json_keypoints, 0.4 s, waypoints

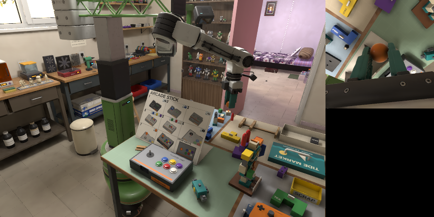R 735 -101 287, 0 0 -100, 64 -77 0, 33. Base. Camera 903 -1016 686, -46 78 -43, 86 50 -1
{"arm": {"points": [734.9, -100.4, 406.6, 718.1, -80.5, 286.5, 751.5, -121.1, 286.6]}, "base": [0.0, 0.0, 0.000]}

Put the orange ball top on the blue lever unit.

{"arm": {"points": [741.4, -250.0, 420.3, 720.6, -238.6, 300.2, 762.5, -261.3, 300.3]}}
